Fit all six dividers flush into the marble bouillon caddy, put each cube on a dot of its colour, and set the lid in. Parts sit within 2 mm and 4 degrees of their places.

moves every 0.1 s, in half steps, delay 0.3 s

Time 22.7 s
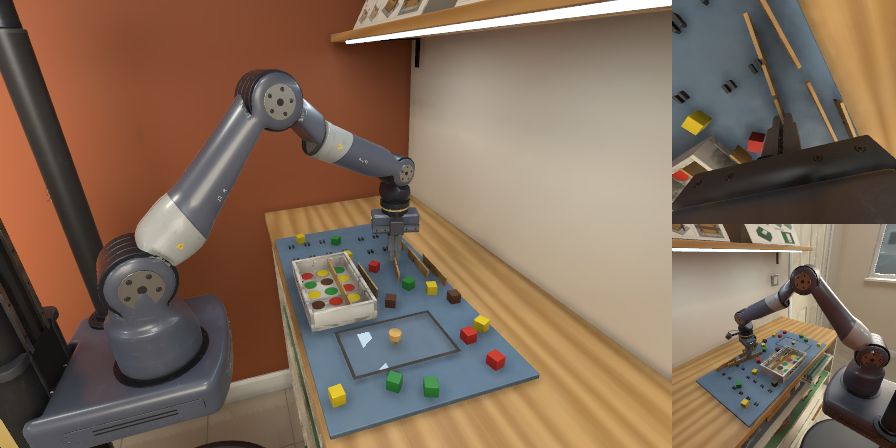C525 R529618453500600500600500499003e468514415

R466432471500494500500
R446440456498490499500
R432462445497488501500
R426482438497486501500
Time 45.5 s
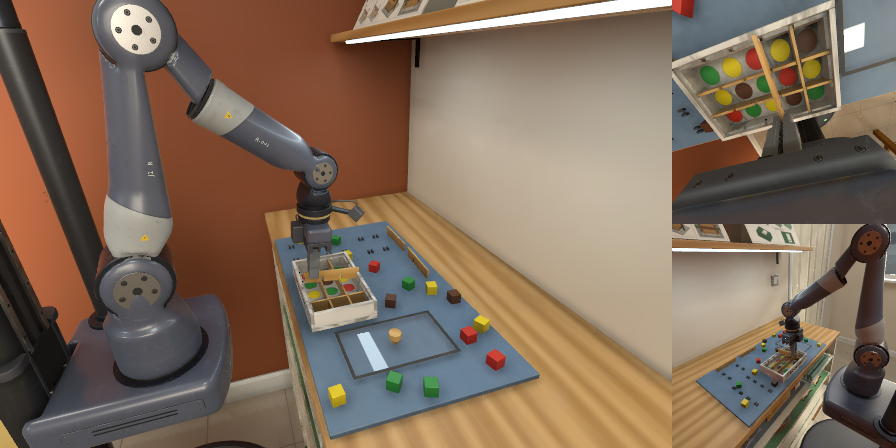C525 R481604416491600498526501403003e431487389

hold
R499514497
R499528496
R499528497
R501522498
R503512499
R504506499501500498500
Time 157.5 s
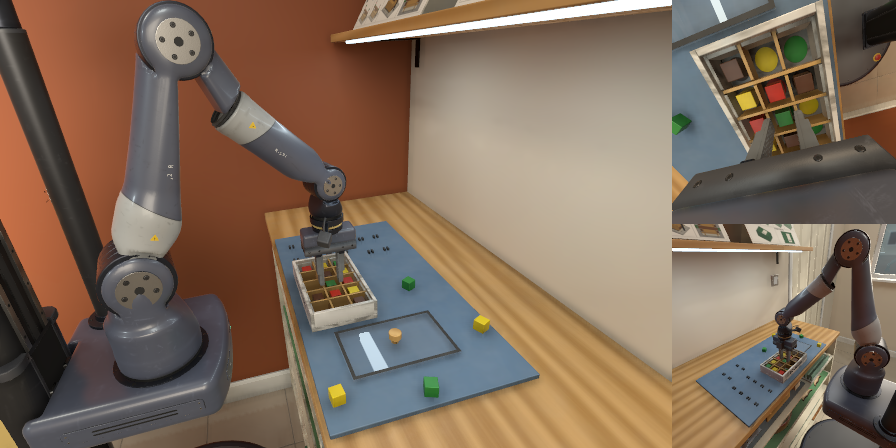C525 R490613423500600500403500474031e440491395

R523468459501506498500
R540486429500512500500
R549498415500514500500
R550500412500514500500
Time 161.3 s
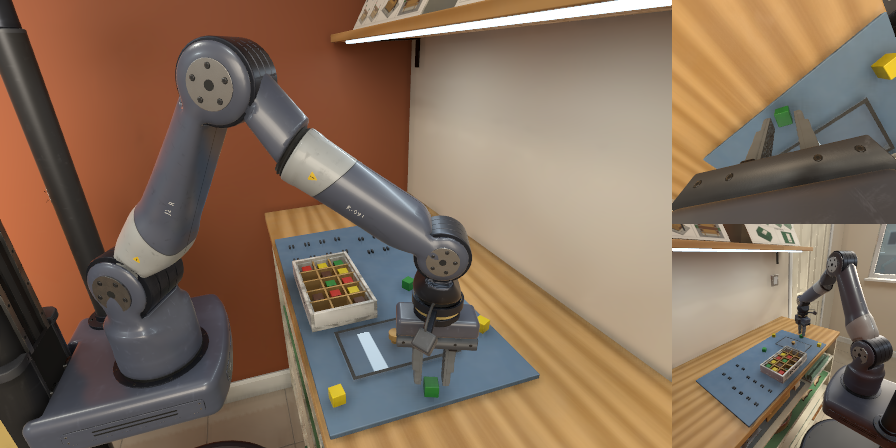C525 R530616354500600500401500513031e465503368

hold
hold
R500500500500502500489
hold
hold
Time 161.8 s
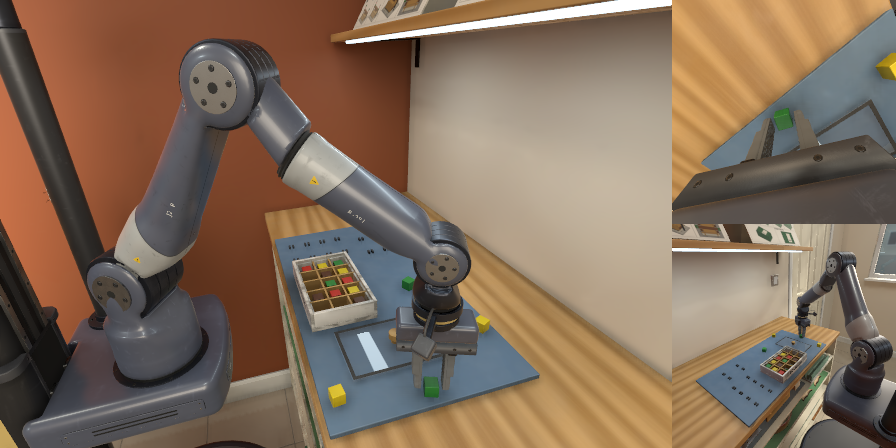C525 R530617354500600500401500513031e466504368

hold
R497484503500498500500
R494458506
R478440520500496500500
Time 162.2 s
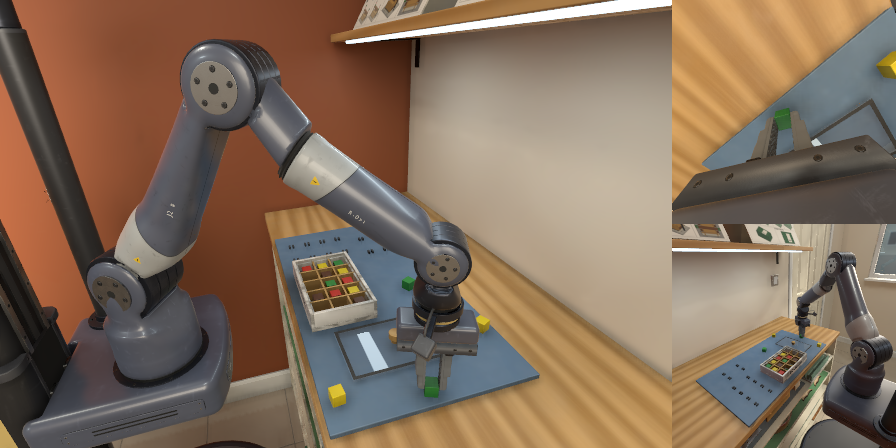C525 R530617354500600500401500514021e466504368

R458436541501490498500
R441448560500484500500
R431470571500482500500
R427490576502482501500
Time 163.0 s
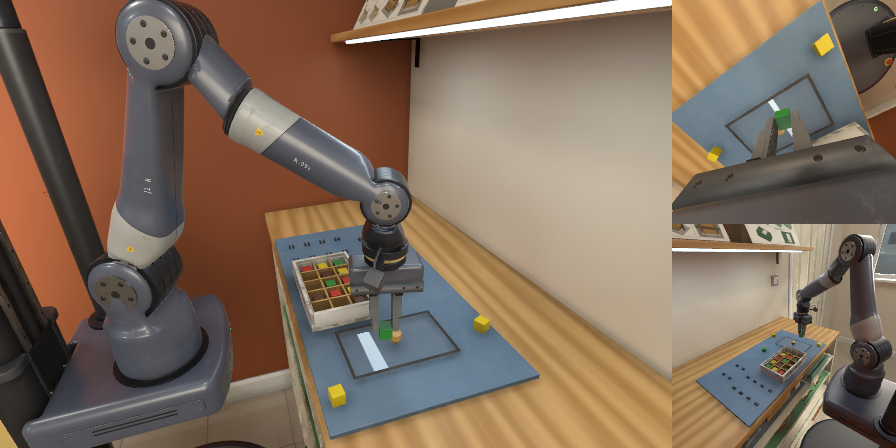C525 R512602373500600500400500497021e447492376

R431500569502482501500
R440502562502486501500
R451504551502488501500
R464508536502490501500
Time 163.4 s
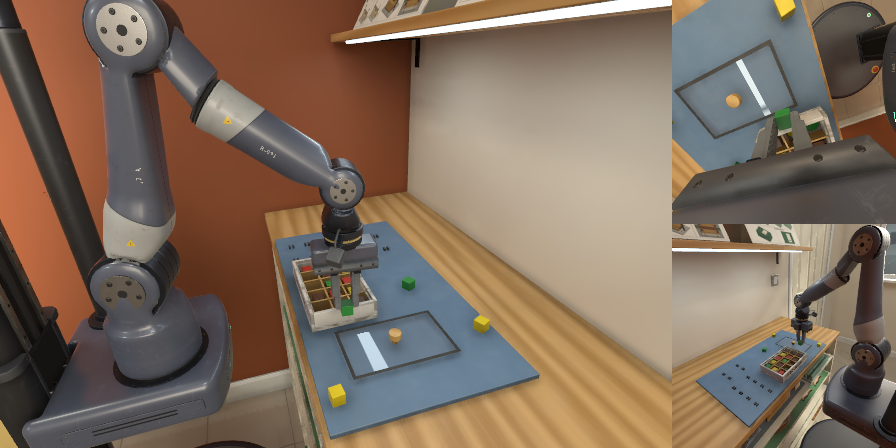C525 R496603390500600499401500483021e435488382

R477510524500494500500
R487508514
hold
R500500500502500501500
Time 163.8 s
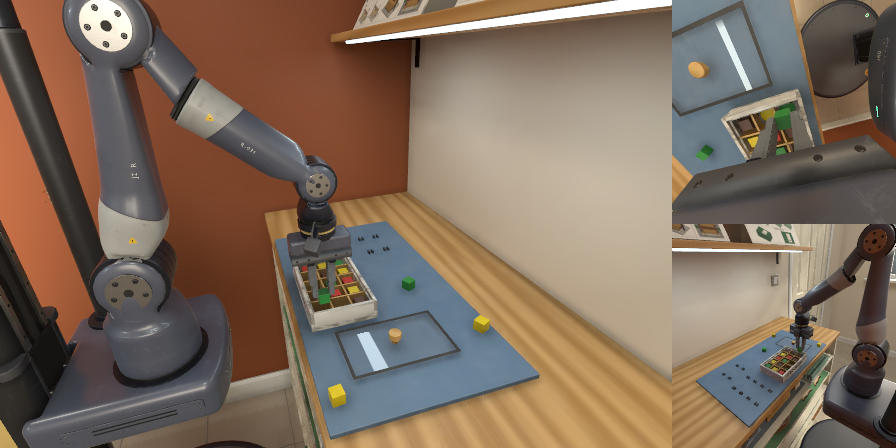C525 R486604400500600500403500475021e428486384

hold
hold
hold
hold
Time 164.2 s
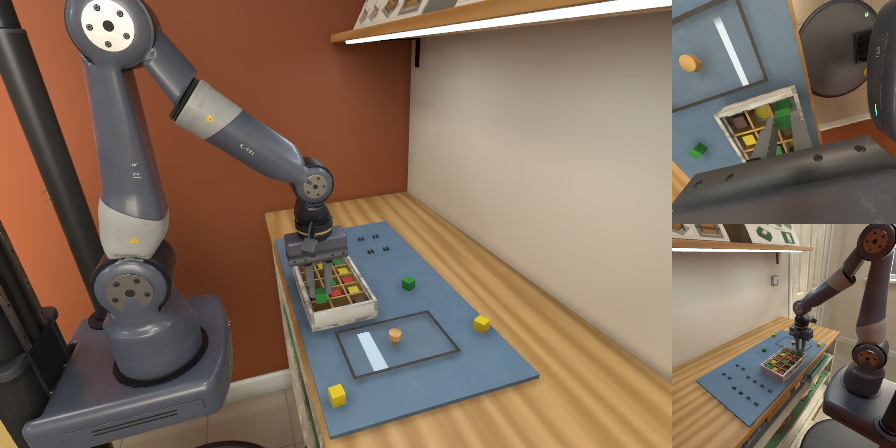C525 R485605401500600500403500474021e428486384

hold
hold
hold
R501500498
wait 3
R501522498500498500500
R501542498
R501538498
R500520500
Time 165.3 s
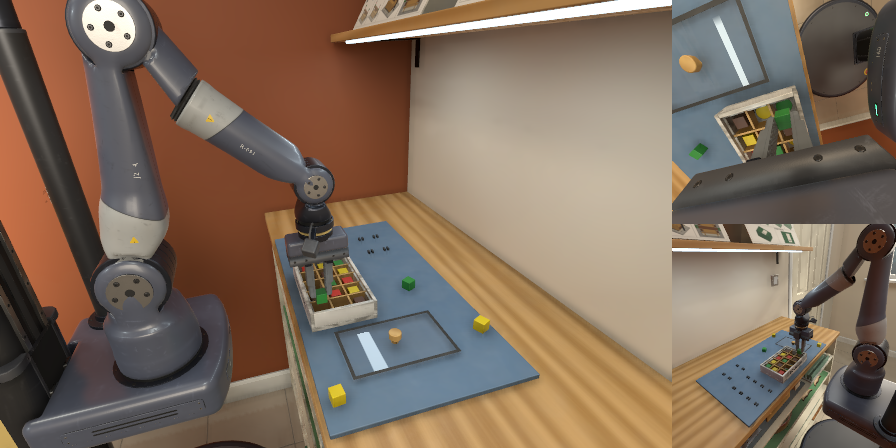C525 R485605401500600500403500474021e428486384

R500508500
R500502500
hold
hold
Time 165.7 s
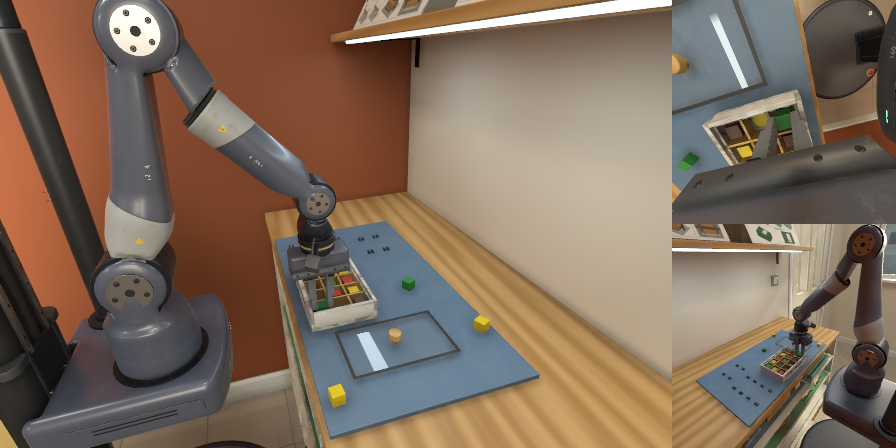C525 R486612401500600500404500473021e434488386

R500500500500500500503
hold
R501488496
R503468492
R507464468500498500500
R512480430500496500500
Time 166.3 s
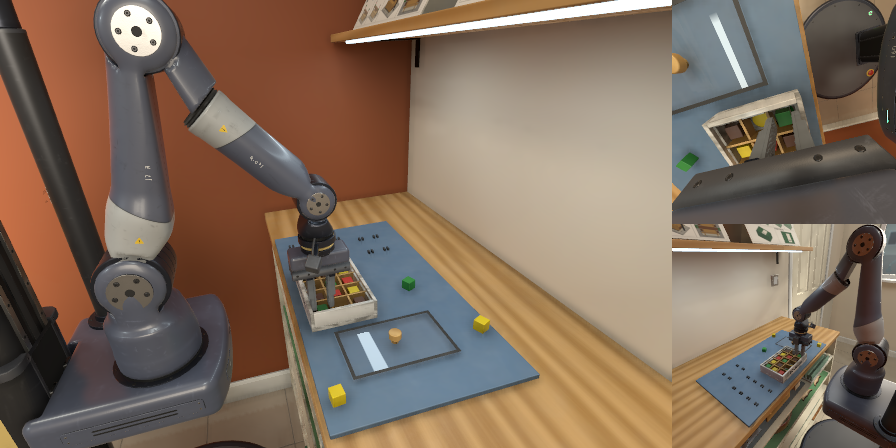C525 R486612401500600500404500473024e435488386

R513496403500494500500
R510500393500494500500
R510500393498494499500
R512500394498494499500
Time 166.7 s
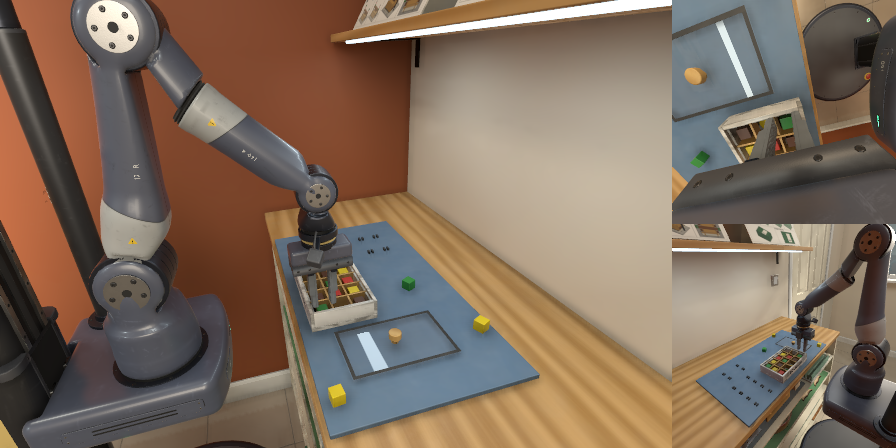C525 R487607394500600500404500472024e430487383

R514500399498494499500
R512500405497494501500
R511504421497494501500
R507514443
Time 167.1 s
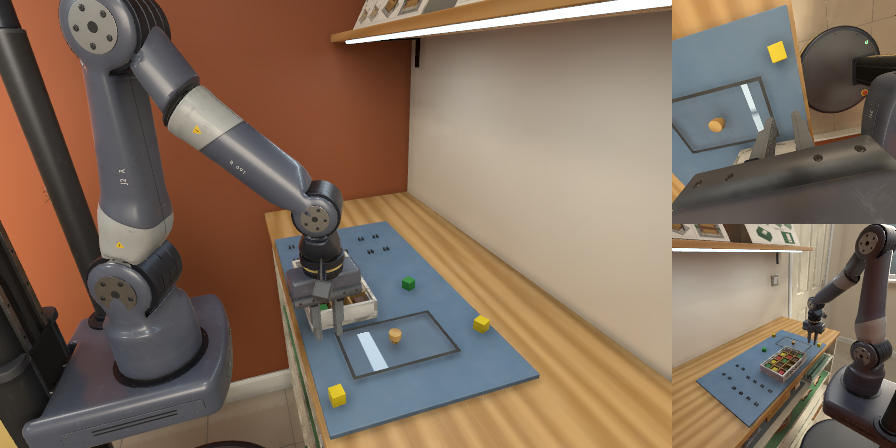C525 R490607371500600501405500467024e432487377

R505520468
R503522486
R499518496
hold
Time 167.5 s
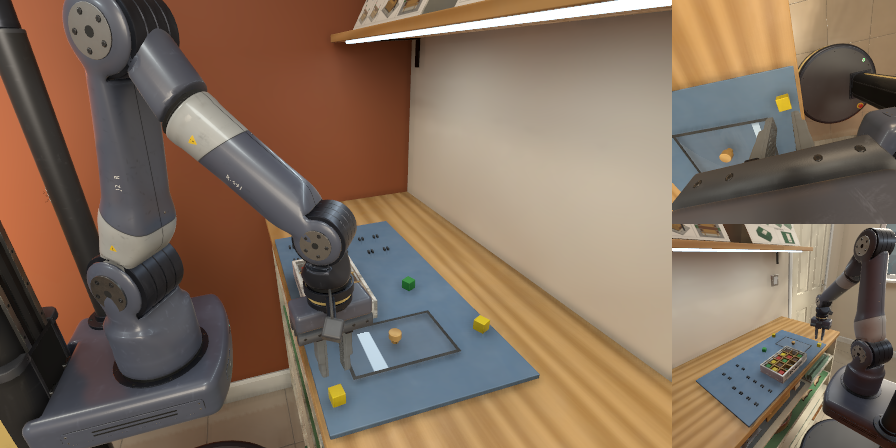C525 R492608354500600500407500464024e436488371

hold
R499500502
hold
R500500500500500500507
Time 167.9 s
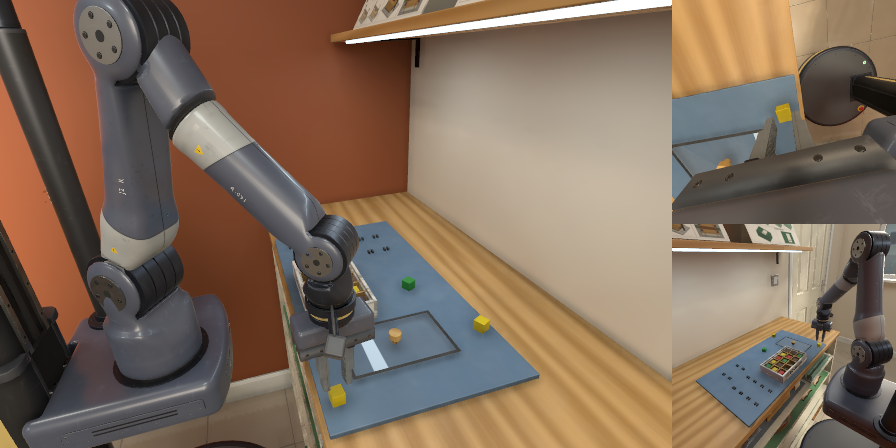C525 R493612352500600500407500464024e440490370

hold
hold
hold
hold
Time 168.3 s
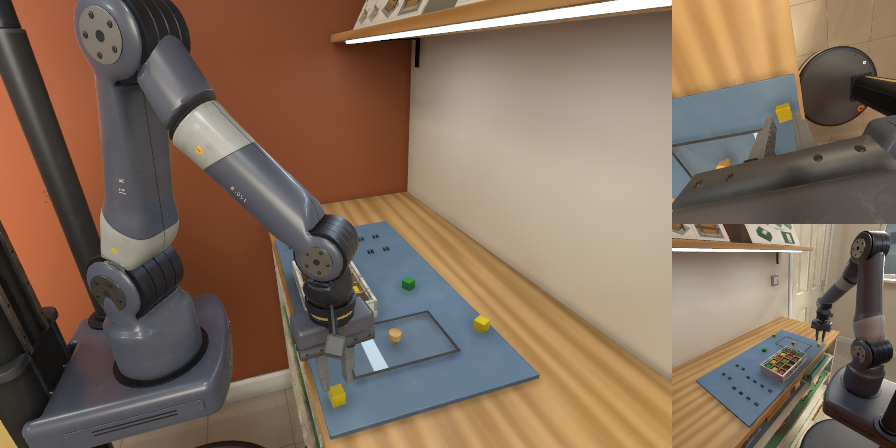C525 R493612352500600499407500464031e440490370

hold
R500516500
R498530499500502500500
R498526499
R500514500
R500506500
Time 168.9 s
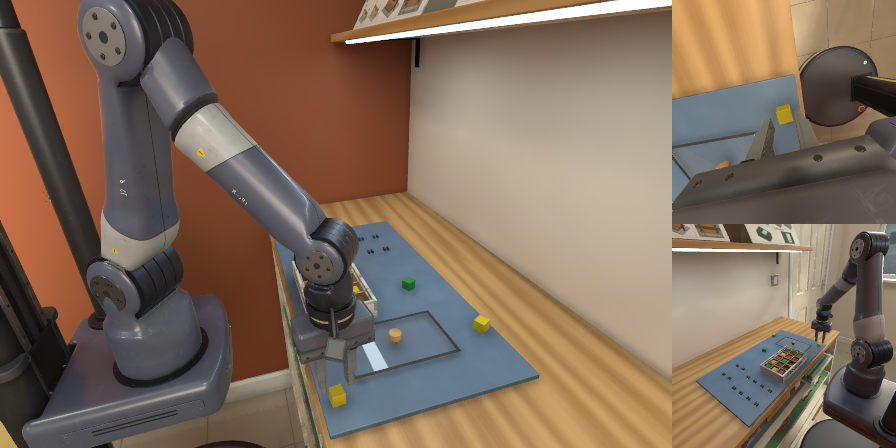C525 R493614352500600499407500464031e441490369

hold
hold
R500500500501500498488
hold
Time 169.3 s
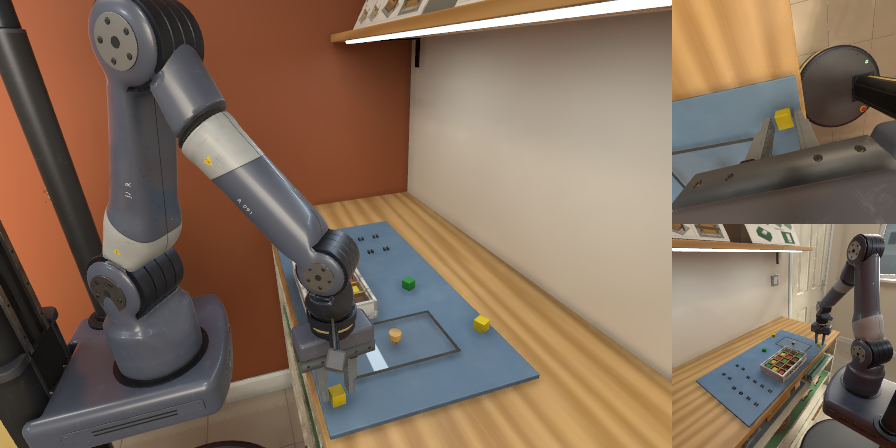C525 R493617352500600499406500465031e444491368

hold
hold
R499494502
R499472504
R500448513500502500500
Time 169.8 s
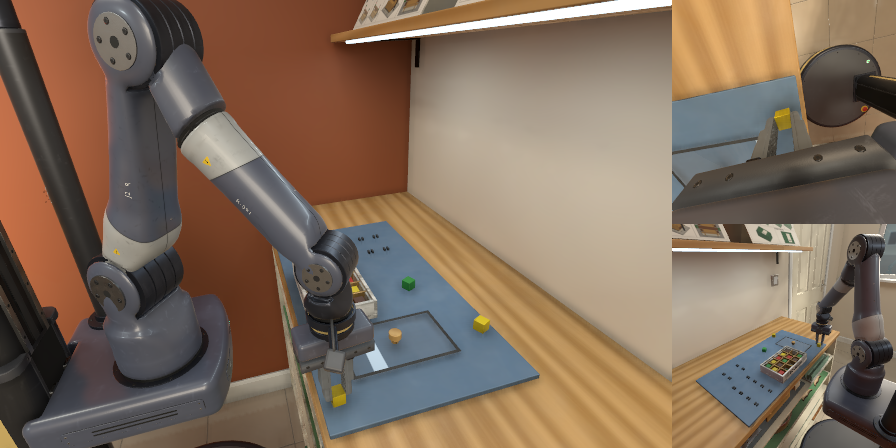C525 R493617352501600500406500465021e444491368

R501438540
R503442569500504500500
R504462591
R505482601502504501500
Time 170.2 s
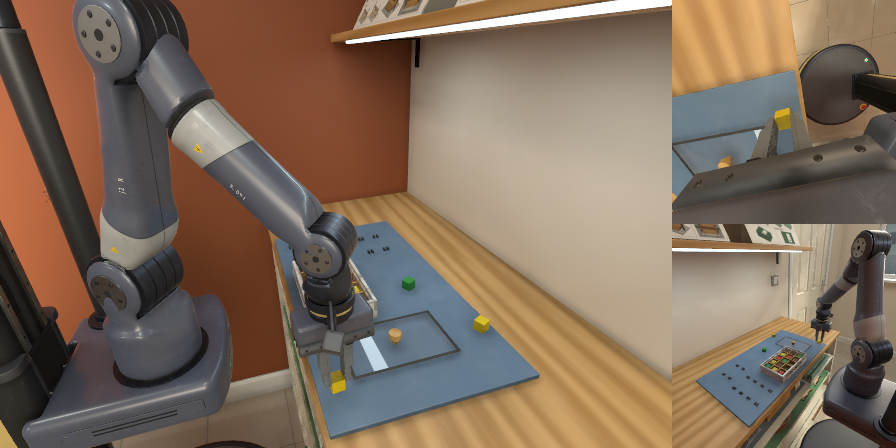C525 R493609354501600500406501466021e439489370

R504496605502506501500
R504500603502506501500
R504502599502504501500
R504504591502504501500
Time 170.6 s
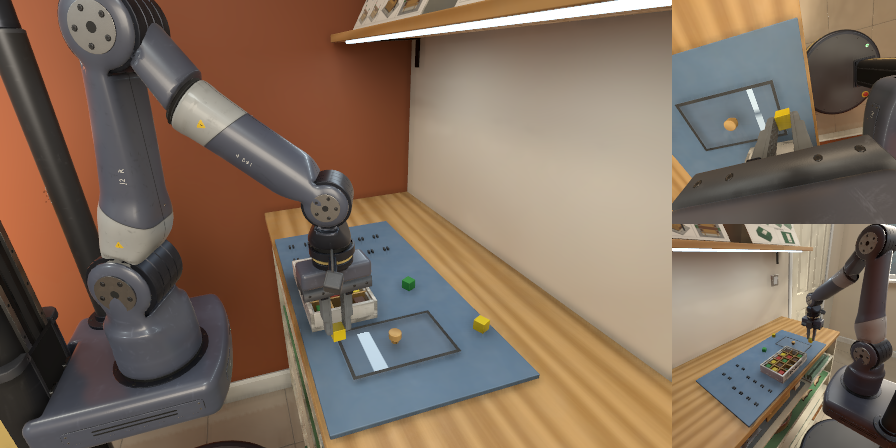C525 R494602374501600500405500468021e431487378

R503504575502504501500
R503506558
R503510541500502500500
R502510526
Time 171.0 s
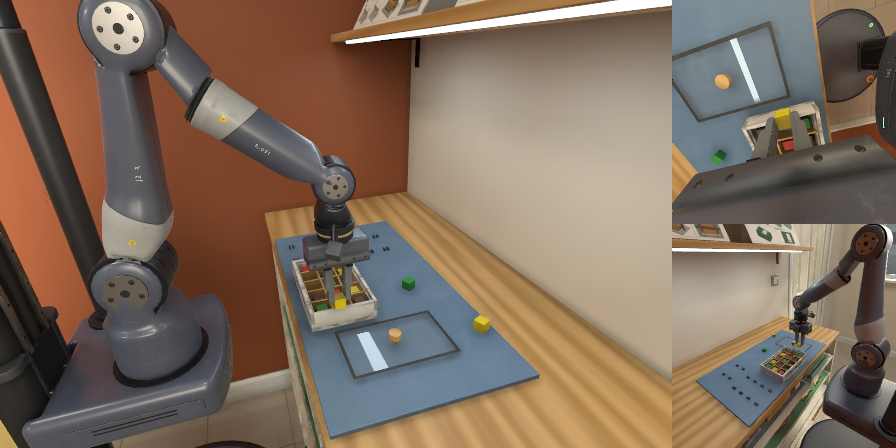C525 R495603395500600500404500472021e433487383

R500506511
R499502502
hold
hold
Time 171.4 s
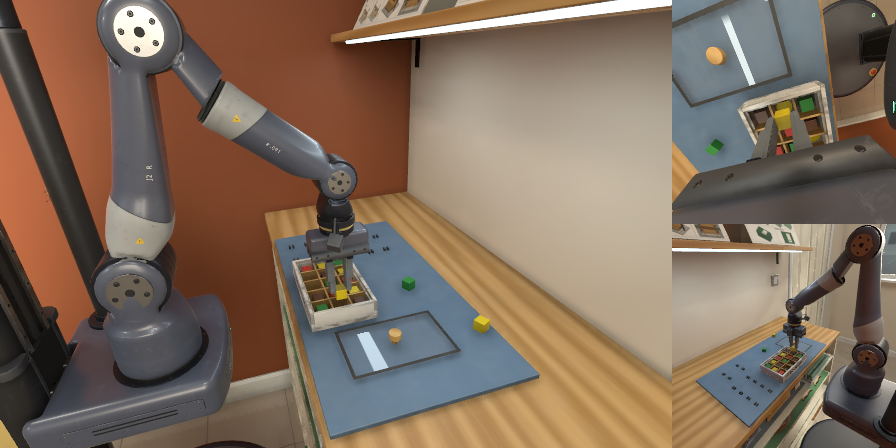C525 R495605403500600499404500473021e435488386

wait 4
R500516500
R500532500
R500534500
R498526499502502501500
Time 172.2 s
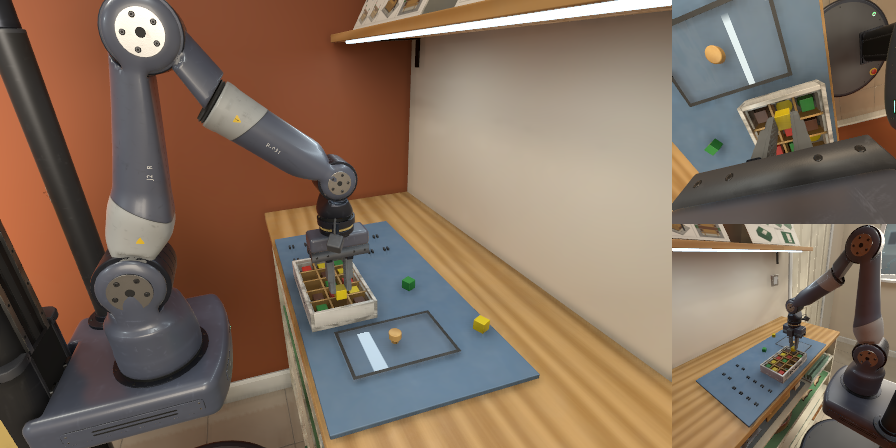C525 R495605404500600500404500473021e436488386

R498516499
R499508497
hold
hold
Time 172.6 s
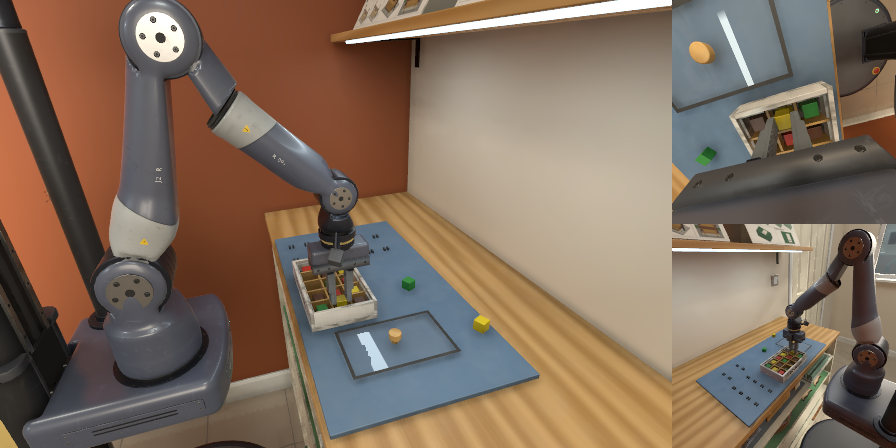C525 R495612404500600500404500474021e441490388

R500500500
hold
hold
R500500500500500500510
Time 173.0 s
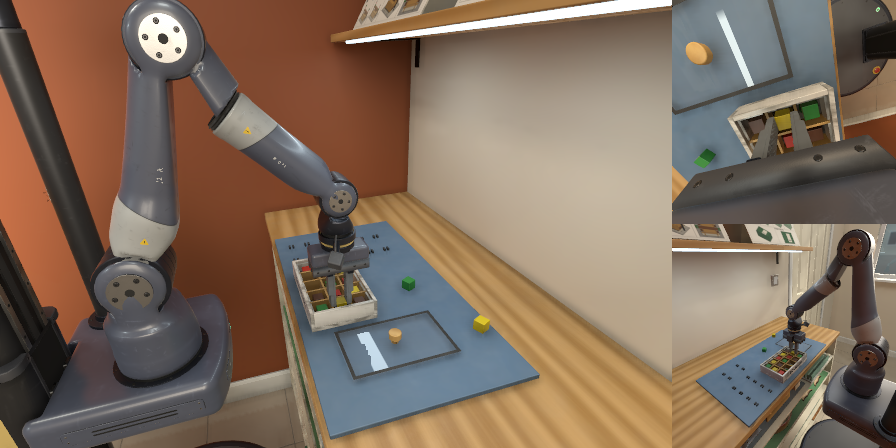C525 R495613403500600500404500474021e442490388

hold
hold
hold
R501496498
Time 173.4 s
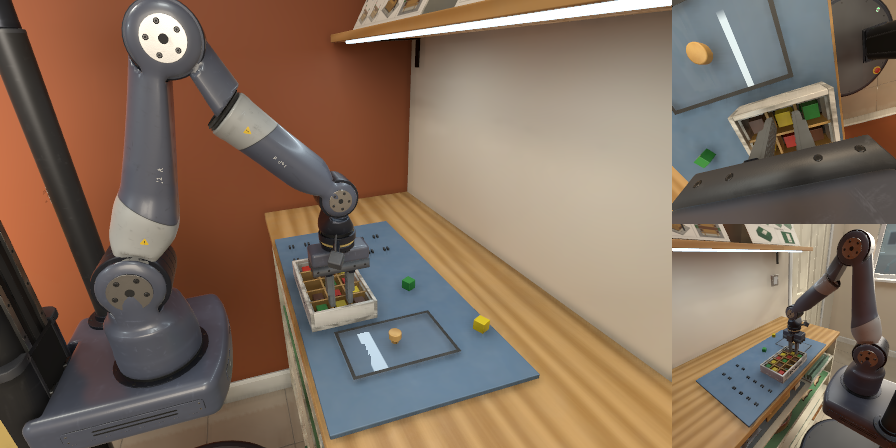C525 R495613404500600500404500474030e442490388

R503480499
R512464496500496500500
R544470490500490500500
R578488483500486500500
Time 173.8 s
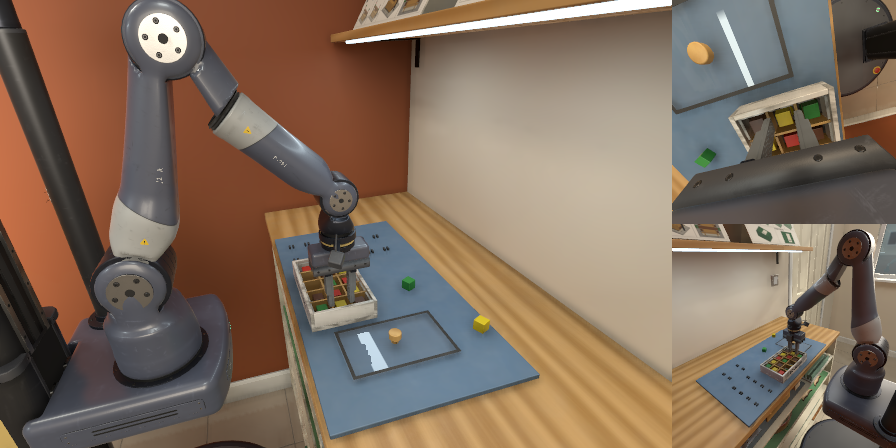C525 R495612404500600500404500474031e442490388

R595498478500484500500
R595500478500484500500
R595500478500484500500
R595500478501482498500
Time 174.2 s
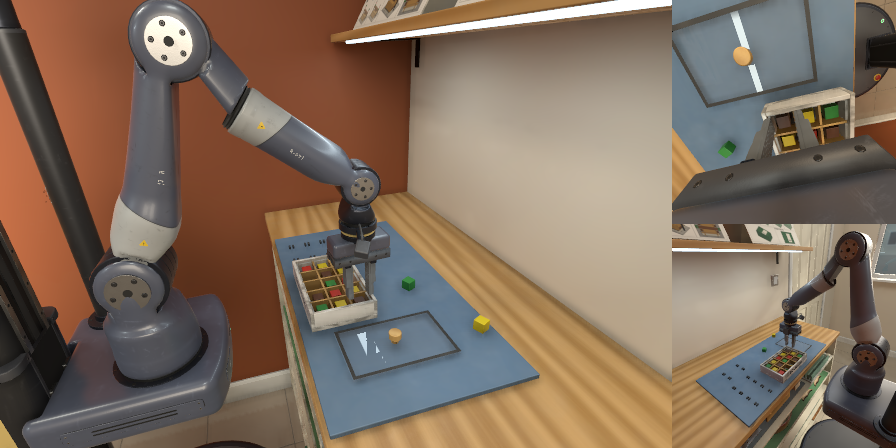C525 R507607401499600500406500466031e444491387

R592500479499482497500
R595500478499482497500
R594500480500484500500
R592500479500484500500
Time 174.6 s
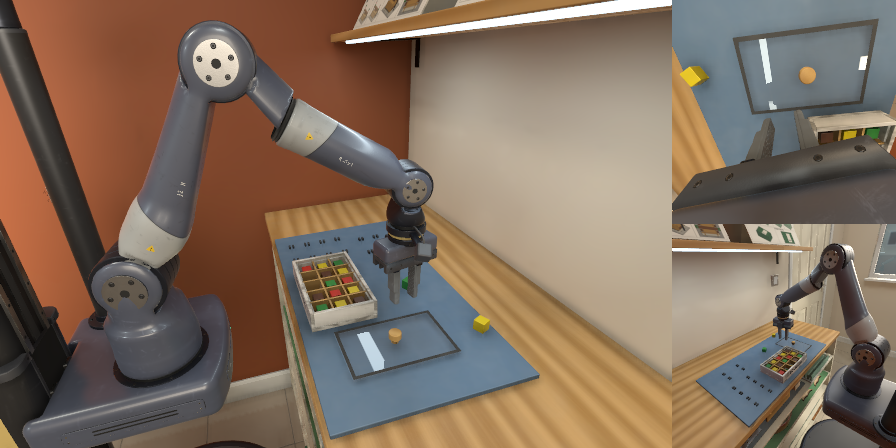C525 R528607397500600501411500454031e458498386

R585502481501484498500
R574504481501486498500
R560508485501490498500
R548512489498492499500
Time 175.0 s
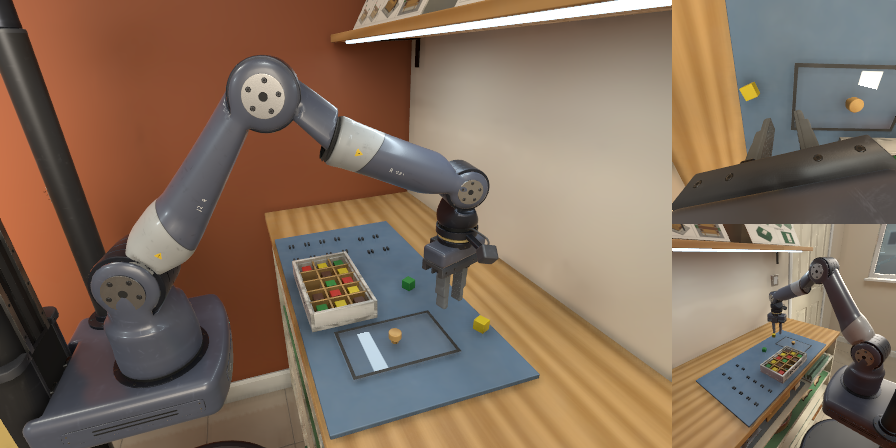C525 R549607392499600500418500443031e473508385

R525514494498494499500
R509516499
R501510498501500498500
hold
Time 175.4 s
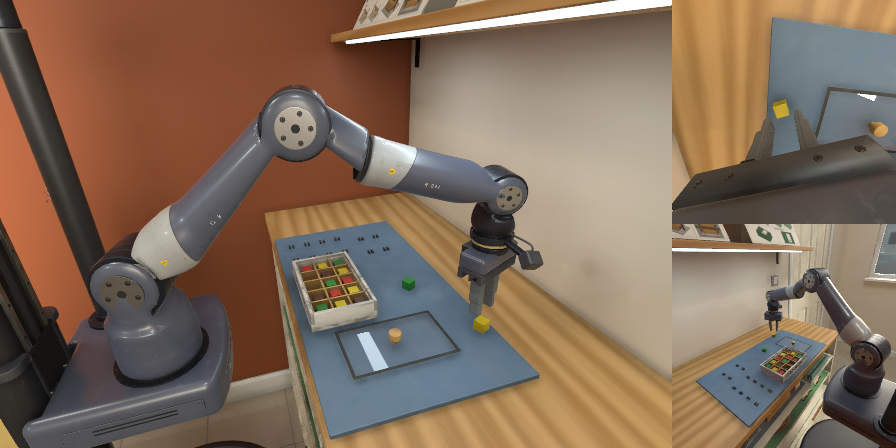C525 R562610390499600500423499437031e483519384

R498498499
hold
hold
hold
hold
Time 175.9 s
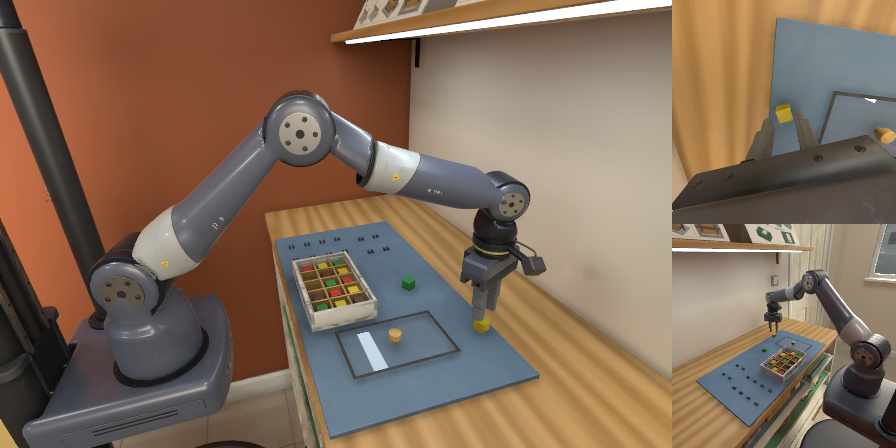C525 R562612390500600500423500436031e484521384

R496498499
hold
hold
R498498499
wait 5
R498514499
R498530499500502500500
R498528499
